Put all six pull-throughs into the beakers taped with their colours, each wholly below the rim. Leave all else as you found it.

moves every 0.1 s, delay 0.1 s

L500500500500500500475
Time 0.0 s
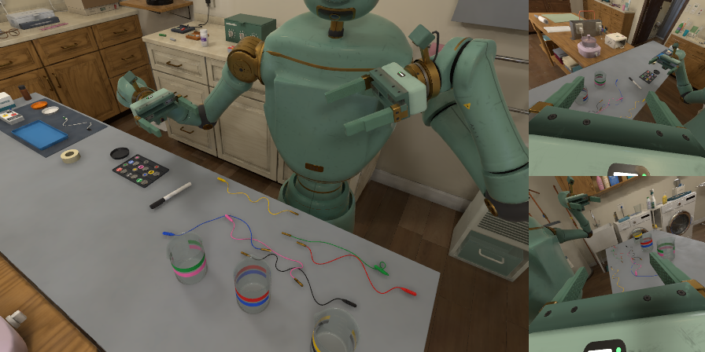C541 R445598417576507435435511425110e444637494 L530564367407536489489503599110e620601354

L504504498500501499500
L509511493500502497467
R501499501 L516522487500504495500
L522533481499506493475
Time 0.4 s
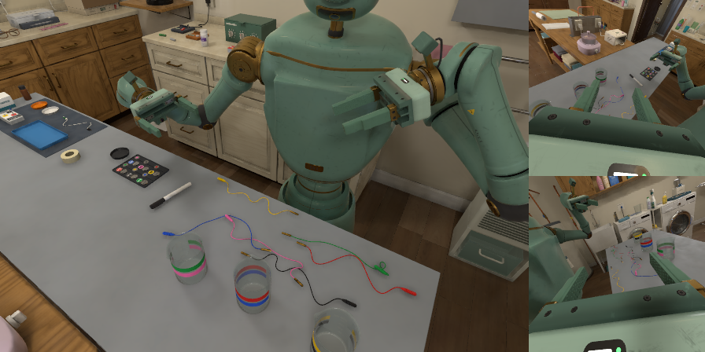C541 R445598417576507435435511425110e444637494 L532567364408539491492503600059e623603355

L525540478499507492500
L526541477500507492500e532515525
L526541477500507492500e528509523
L526541478499507491500e526503521
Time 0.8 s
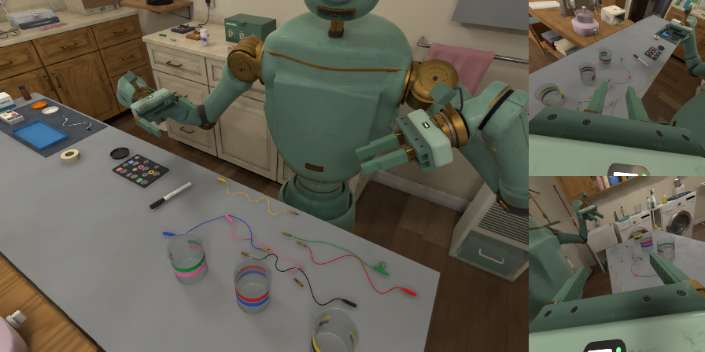C541 R445598417576507435435511425110e444637494 L544585355413549500503504600034e637611366

L526541478499507491500
L526541477500507491500
L526542477500507491500
L527541477499507491500
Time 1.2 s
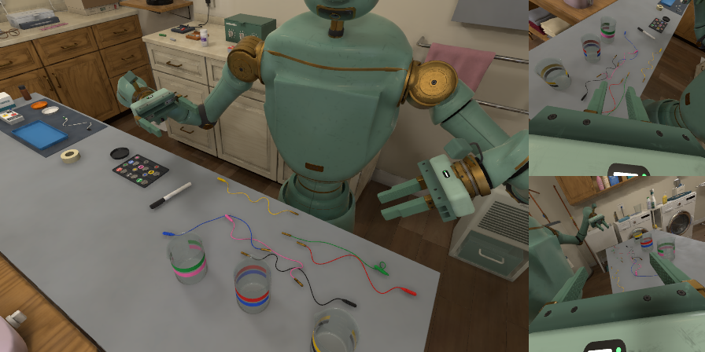C541 R445598417576507435435511425110e444637494 L555604345420560510514503599034e648611374

L527541477499506491500
L526541478499506491500
L523541480499506492500
L520541483499506493500
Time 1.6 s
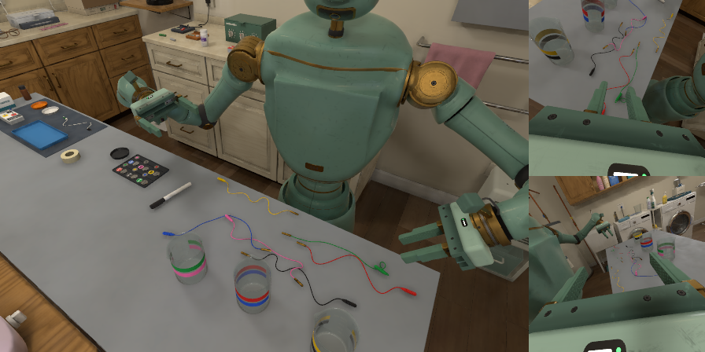C541 R445598417576507435435511425110e444637494 L567622335430569517525501597034e652607376

L515538487499504494500
L510532491499502496500e496508500
L506525495499501498500
L502517498
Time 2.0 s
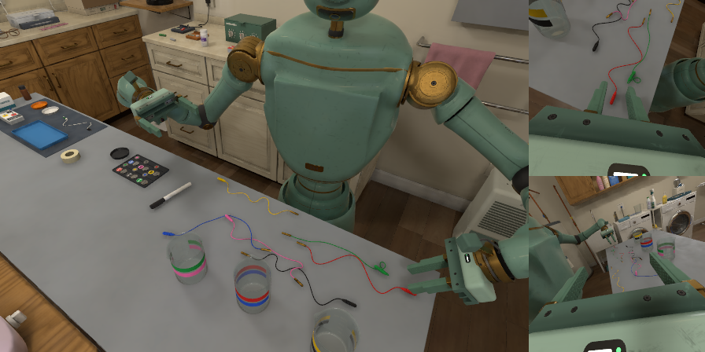C541 R445598417576507435435511425110e444637494 L573638330436574521530500595034e651608376

L501509500
hold
hold
hold
hold
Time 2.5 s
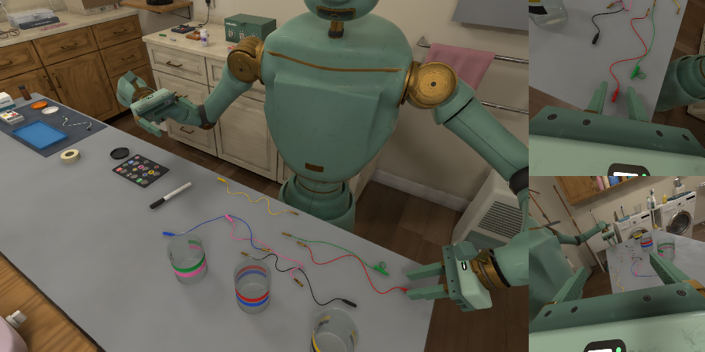C541 R445598417576507435435511425110e444637494 L573642329436574520530500595034e651610376

hold
L500499500
hold
L500499501
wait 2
L500500500500500500492
L500502501
L500504501
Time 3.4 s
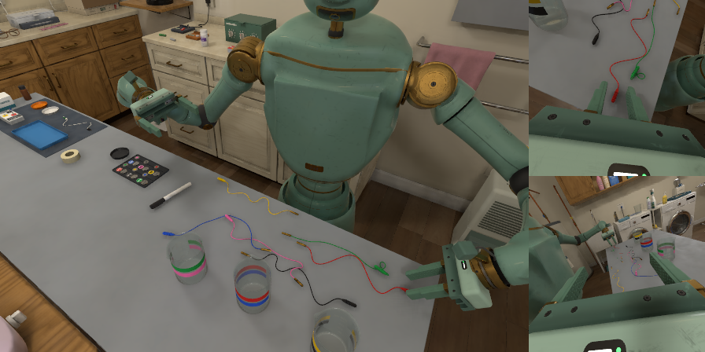C541 R445598417576507435435511425110e444637494 L573642329436574520530500595034e651610376

L500505502
L501505502
L501505501
L500505500501500499500
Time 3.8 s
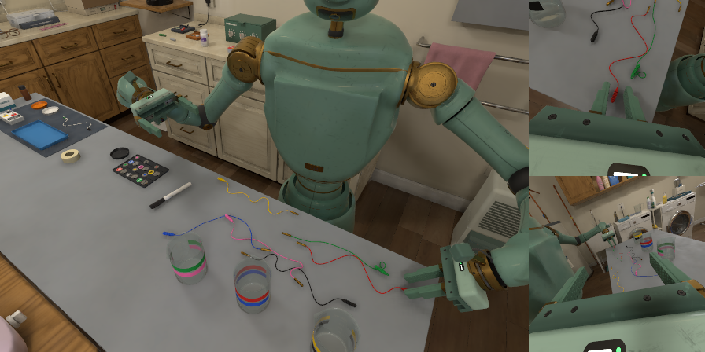C541 R445598417576507435435511425110e444637494 L573644330436574520530500595026e651611377

L500505501
L500505501500500500500
L500505500
L500505500
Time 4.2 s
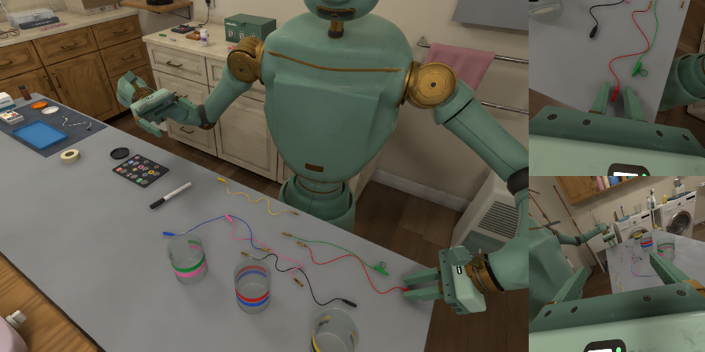C541 R445598417576507435435511425110e444637494 L573646330437575521530499595026e651611377

L500500500
hold
hold
hold
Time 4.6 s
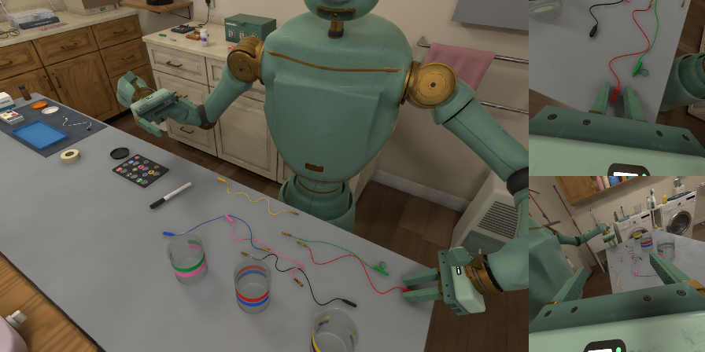C541 R445598417576507435435511425110e444637494 L573647330436574521530499595026e651612377

hold
hold
L500500500500500500474
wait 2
L500500501
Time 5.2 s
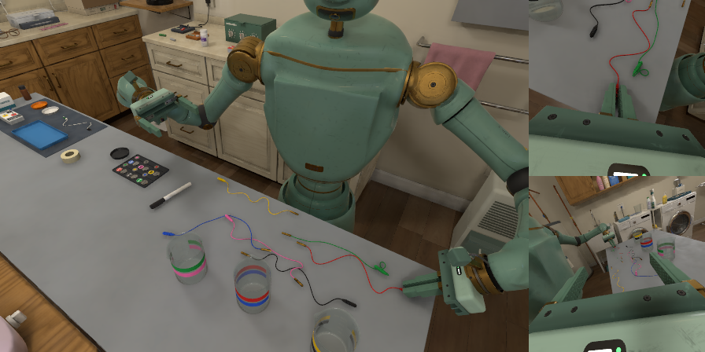C541 R445598417576507435435511425110e444637494 L573647330436574521530500595007e651611377

hold
hold
L500493501
L499485501
L495475503
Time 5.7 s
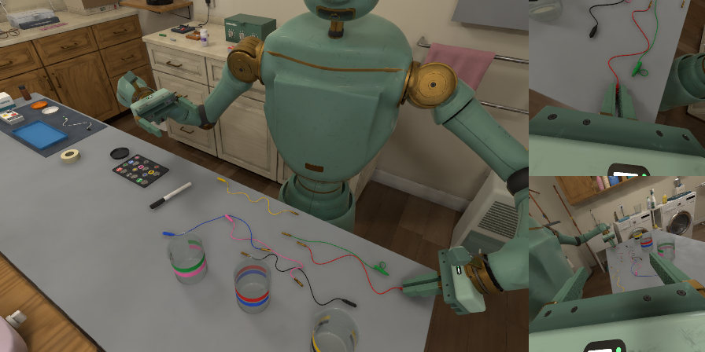C541 R445598417576507435435511425110e444637494 L573646330436574521530499595007e651611377

L489467507
L481463513
L474463517
L471463518500498500500
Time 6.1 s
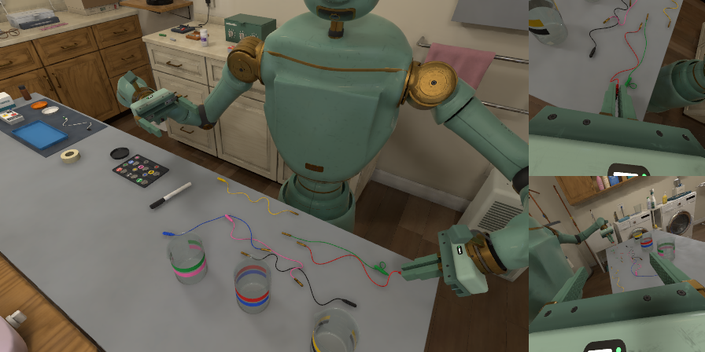C541 R445598417576507435435511425110e444637494 L568632333437575520530500595007e650608374

L470463519500497501500
L470463519500497501500e480502485
L470463519501498501500
L470464518501497501500
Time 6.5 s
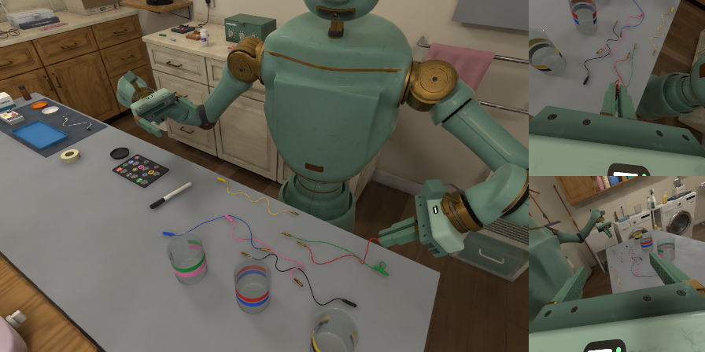C541 R445598417576507435435511425110e444637494 L555616341436575518526500596007e643607368

L471464519501496501500
L471463519501495501500
L471463519501495500500
L470463519502495500500
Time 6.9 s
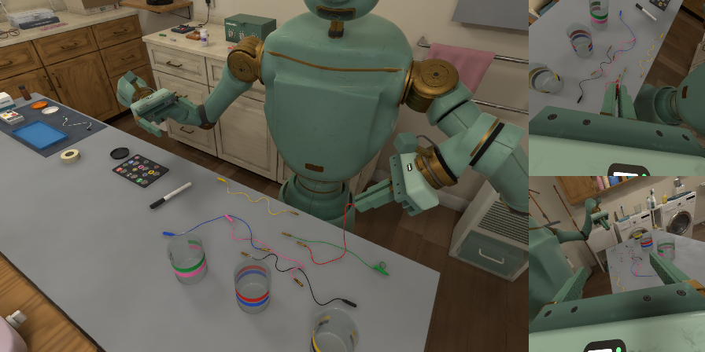C541 R445598417576507435435511425110e444637494 L542600349434574515520498598007e631604359

L471463518503494501500e461484482
L475464516503494501500e464482485
L481464513503494500500e469477488
L487463510503493500500
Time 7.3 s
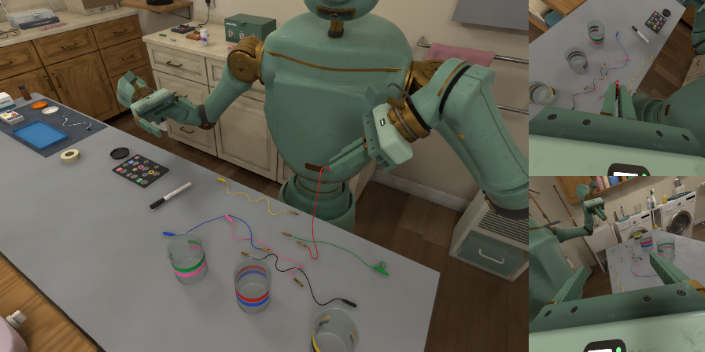C541 R445598417576507435435511425110e444637494 L529584356433573512512495599007e615596351

L491463506503493501500
L492462499503493501500
L492461494503493501500
L491461490503493501500
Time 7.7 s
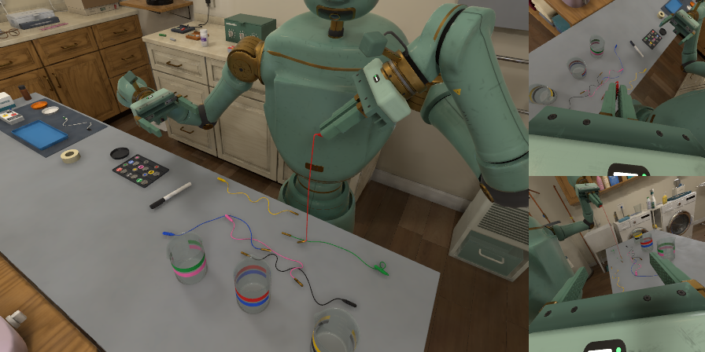C541 R445598417576507435435511425110e444637494 L524567359432573508501490599007e606583347

L490463489503493501500
L488464486503493501500
L486465484503493501500e482474502
L484468482503493501500e481475504
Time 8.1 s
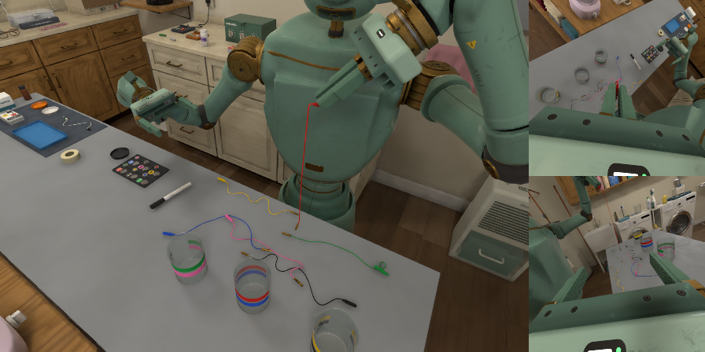C541 R445598417576507435435511425110e444637494 L519551353431572505491484598007e600569347

L482472479503493501500
L481477478502493502500
L480484476502493502500
L479491476503493502500
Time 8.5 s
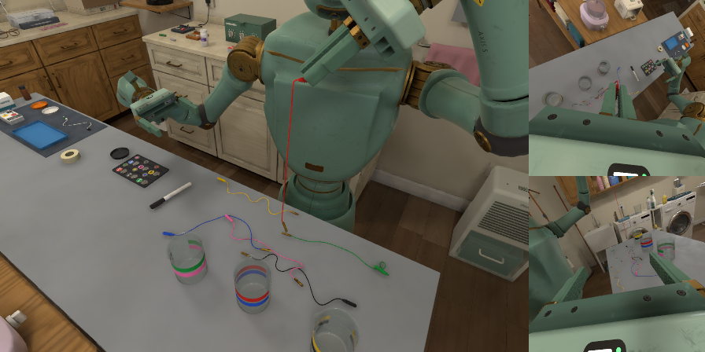C541 R445598417576507435435511425110e444637494 L512538344430571502481479596007e592558349

L480497478503493502500
L483499480503494501500
L486500482503494501500
L487500485502495501500
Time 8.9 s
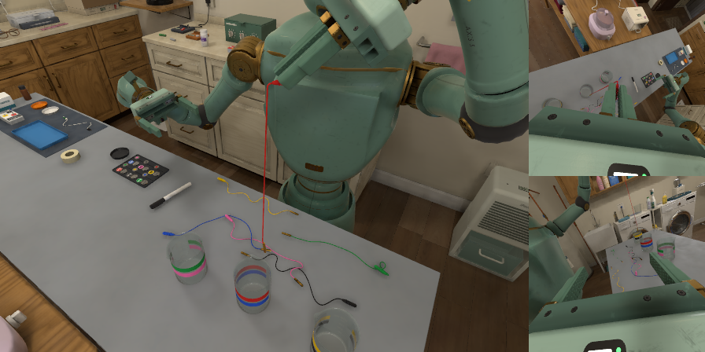C541 R445598417576507435435511425110e444637494 L503536334429570499472474592007e585553351

L489500487502496501500
L491500489501497501500
L493500491501498501500
L496500495
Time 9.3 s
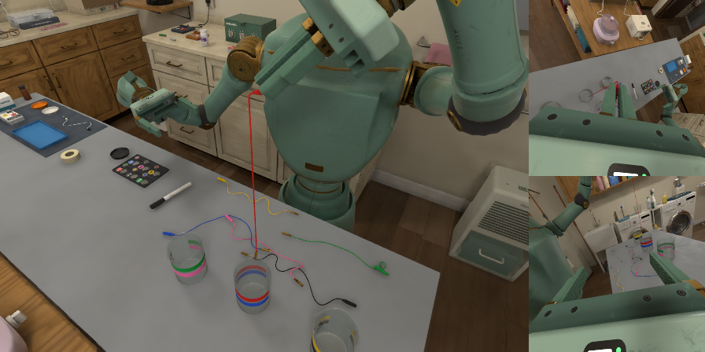C541 R445598417576507435435511425110e444637494 L498536328428569497467470590007e581552353

L499499499500499500500
hold
hold
hold
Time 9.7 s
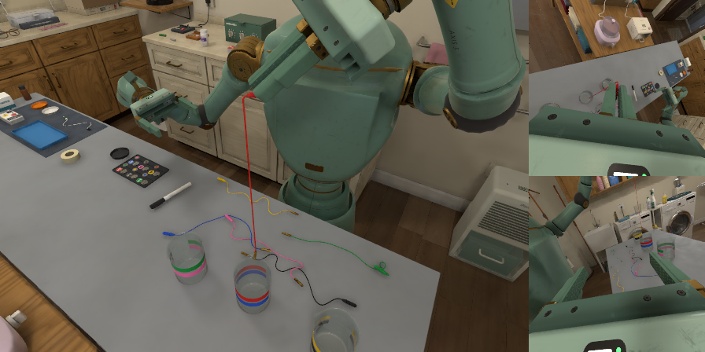C541 R445598417576507435435511425110e444637494 L497536327428569496466470589007e580551353

hold
hold
hold
hold
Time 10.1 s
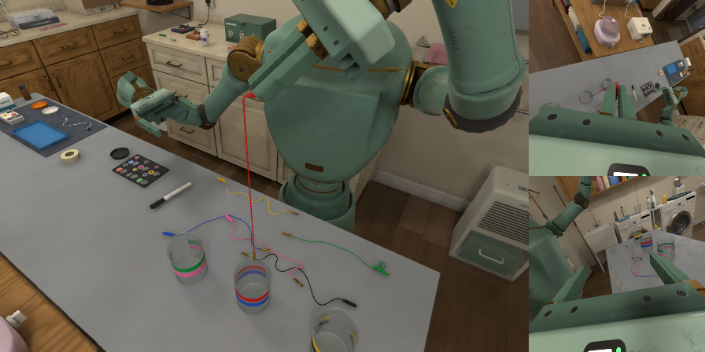C541 R445598417576507435435511425110e444637494 L497536327428569496466470589007e580551353

hold
L500511500499501499500
L500522500497502498500
L501530499497503497500e503523492
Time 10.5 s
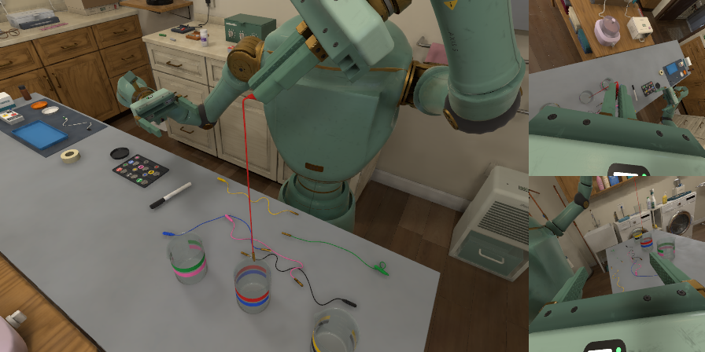C541 R445598417576507435435511425110e444637494 L497538327428570496466471589007e580552353

L501535500497504496500
L500543500496505495500
L500549501496506494500
L498551500496506494500
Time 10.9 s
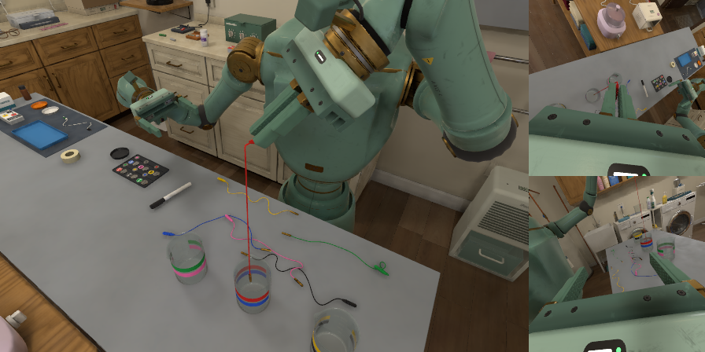C541 R445598417576507435435511425110e444637494 L497554326432573496470478593007e582564349

L496551499496506494500
L496552499495506494500e501529499
L496552499495506495500e500530500
L496551499496506495500e500527501
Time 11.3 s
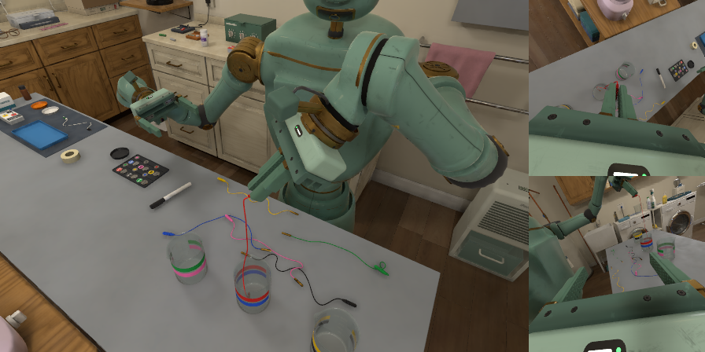C541 R445598417576507435435511425110e444637494 L496577326439579497477486596007e584576348

L496551499496506494500
L495551500496506494500
L496551500496506495500
L498549499496506495500
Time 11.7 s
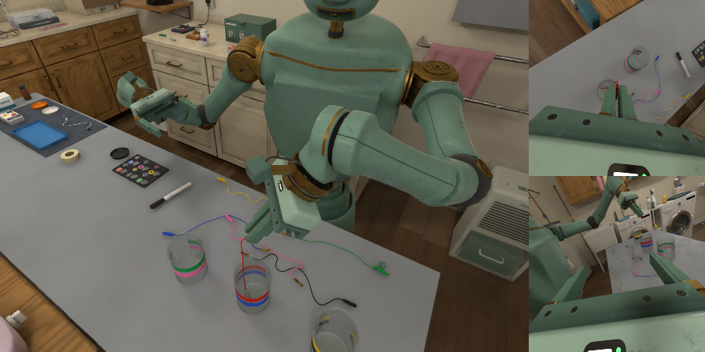C541 R445598417576507435435511425110e444637494 L493601326446584497486494599007e584587349

L499546499497505495500
L499539500498504496500
L500532500498503497500e497516505
L501524500499501497500
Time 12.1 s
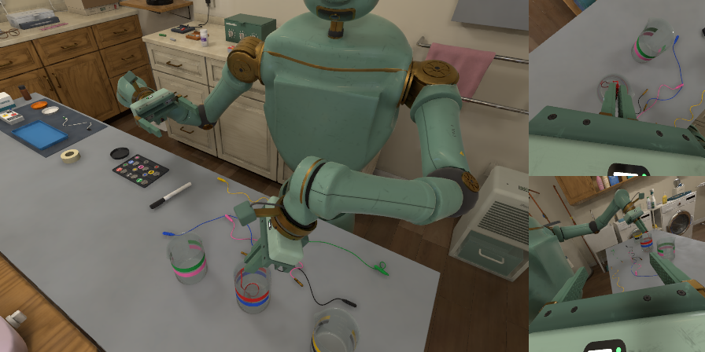C541 R445598417576507435435511425110e444637494 L492621325452588498494499600007e583595350

L501517501500500498510
L500509501500500499506
hold
hold
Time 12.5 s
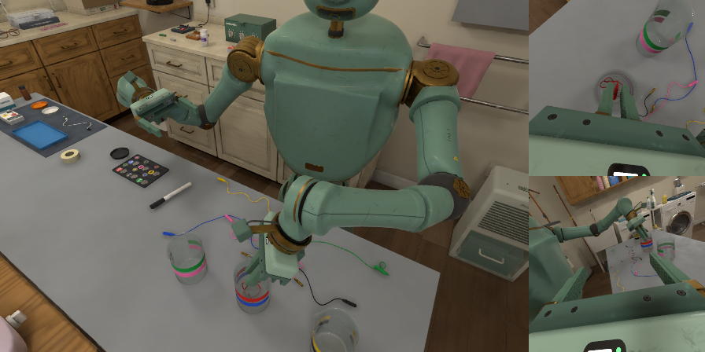C541 R445598417576507435435511425110e444637494 L493629325455589498495500600013e583599352

hold
hold
hold
hold
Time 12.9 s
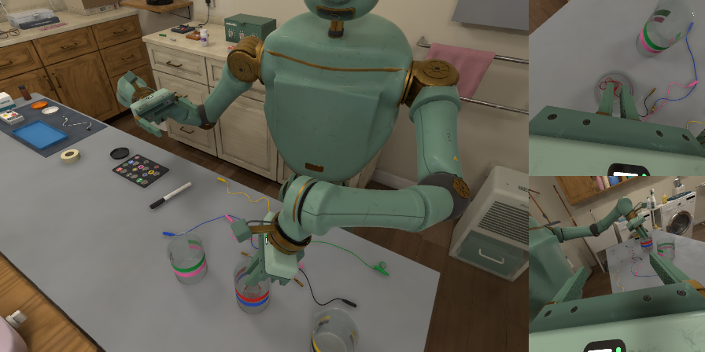C541 R445598417576507435435511425110e444637494 L493629325455589497495500600013e583599352

hold
hold
hold
hold
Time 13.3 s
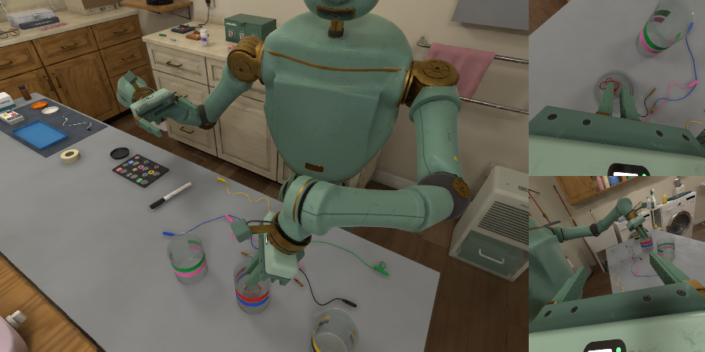C541 R445598417576507435435511425110e444637494 L493629325455589497495500600013e583599352

hold
R500502493501499503475 L501492500
R499505484503497506460 L502484500
R498509475504495510460 L504476500
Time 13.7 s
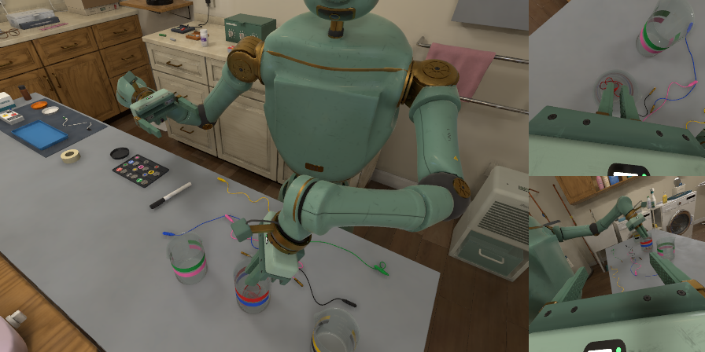C541 R445598415576509436435511424108e443636494 L493628325455589497495500600013e583598351

R498513468505493513460 L506471500
R498517465506493514466 L512472497500499501500
R498521464506494514500e472478476 L520478492500498503532
R498526464506494514500e477480473 L532483486499497505500
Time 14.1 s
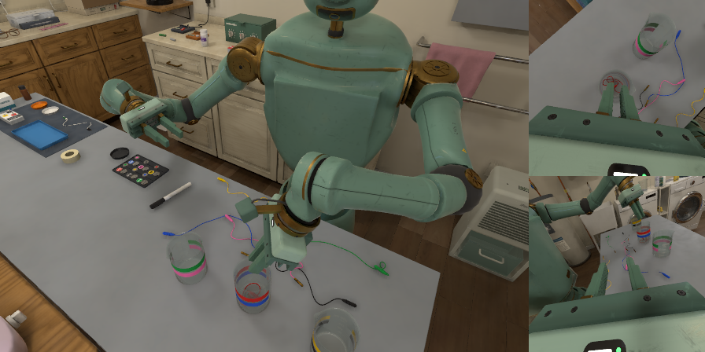C541 R444604402579527445442506419034e430627487 L496617325454589497494500600013e585592349

R498531463506493515500e480481471 L541486482499496506539
R498535464506493515500e485484467 L544486481499496507500
R498538464506494514500 L544488481499496507500
R498539464506494514500 L544488481499496507500
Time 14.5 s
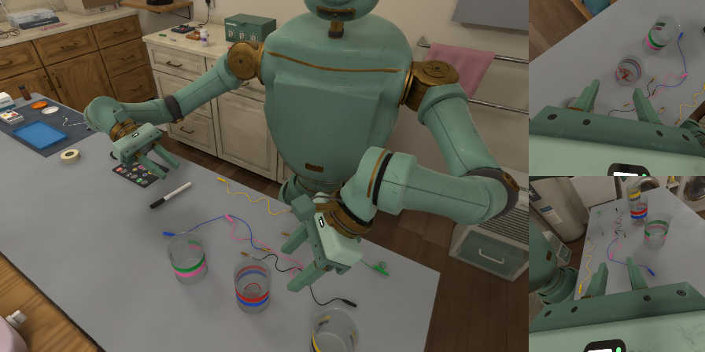C541 R443618386576549458451502413034e421619473 L512610317447584492488502599060e601594348

R499539465506494515500 L544488481500497507500e536507507
R499535469505494513500 L544487480500497507500e533506508
R499529475504495510500 L544488480499496507500
R499521482503497508500 L543487481499496507500
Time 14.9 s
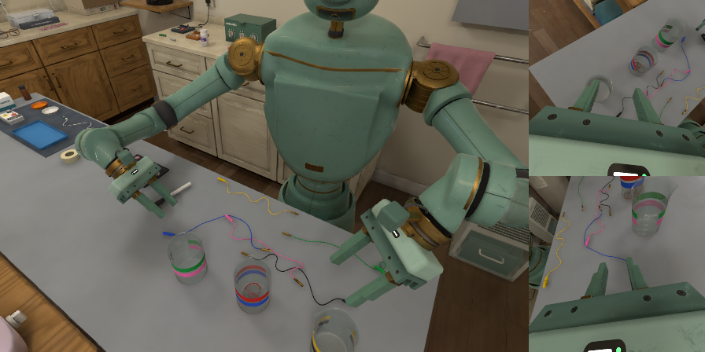C541 R442635372569566470459501409034e420616456 L532604309438578488482501598060e618596351

R500513488501498506500 L544487481499496507500
R500506494 L544489481499495507500
L542491481499496506500
L537492484499497505500
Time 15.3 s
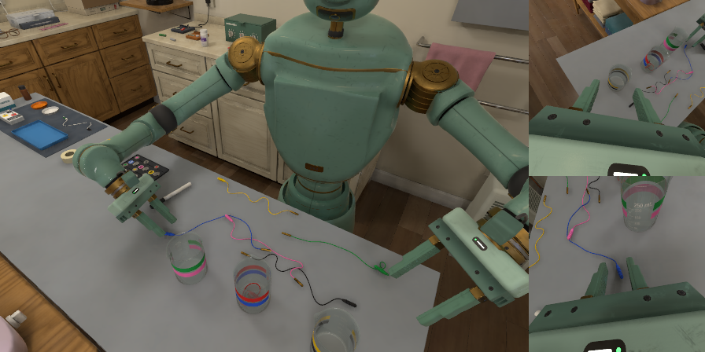C541 R441642366564572474463500407034e421615449 L551599300431570482476501597060e632596356

L530494487499497505500
L521496491500497504500
L514497494500498502500
L507498497
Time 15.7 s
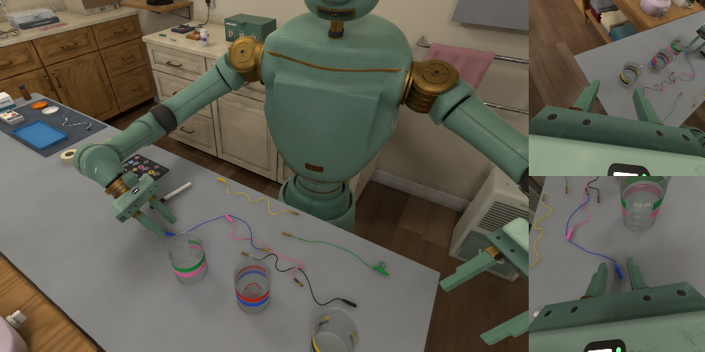C541 R441642366564573474463500407034e421615449 L565596294427565478471500596060e639596360

hold
hold
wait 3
R501499501
hold
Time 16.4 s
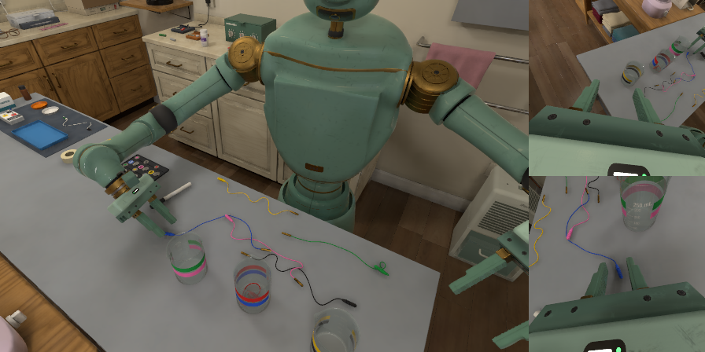C541 R441642366564572474463500407034e421615449 L567596293427564478471500596060e639596360

hold
hold
R500501500501500500492
R501503500
R501504501
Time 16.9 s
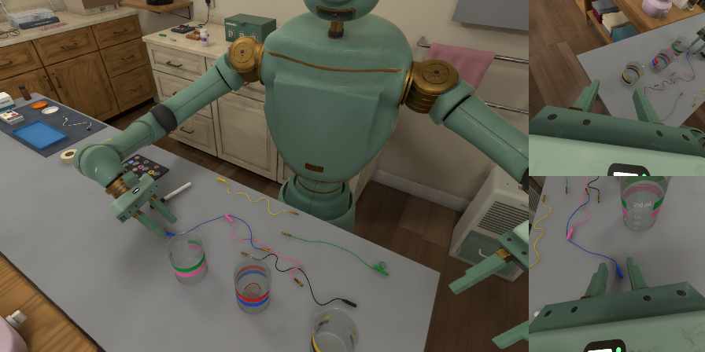C541 R442642366564573474463500407034e421615449 L567596293427564478471500596060e639596360

R501505501
R501505500
R501505500
R501505501
